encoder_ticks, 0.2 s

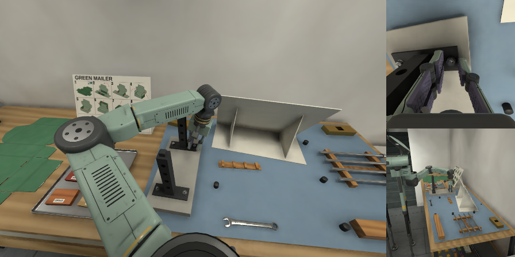R joints -52 101 86 111 85 98 139, 690 12 68, 2 18 -98, -29 -94 -18, 23. Torso joints 599. Base. Camera 240 3 557, 75 3 -66, 3 -100 0
1455,3193,3032,3310,3018,3162,3625,23,599,0,0,2048

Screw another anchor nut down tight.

1456,3203,3040,3308,3010,3149,3312,19,599,0,0,2048
